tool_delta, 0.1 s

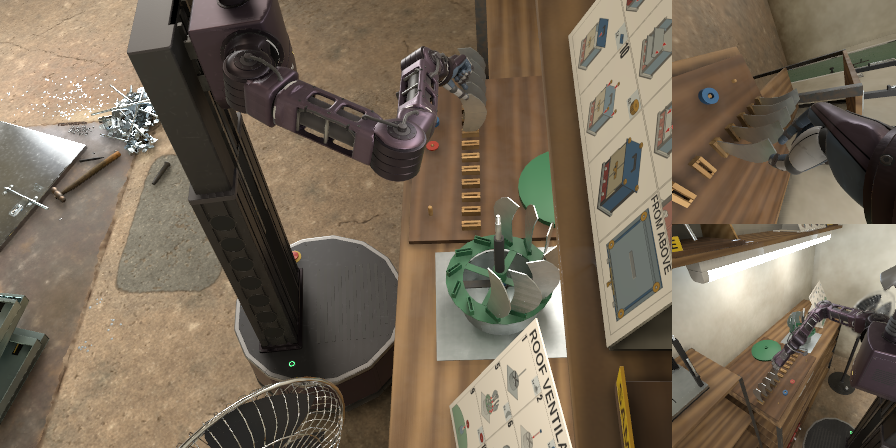R 66 1209 1295, 49 87 -5, 9 0 100, 9, tips 13 24 105, 13 54 106, 6 37 62, -9 34 55, -18 32 50. Base. Camera 1356, -14 77 62, 98 18 0

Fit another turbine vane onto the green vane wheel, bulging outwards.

R507498515500500500491t500506500i501493500m500500500r500500500l500500500
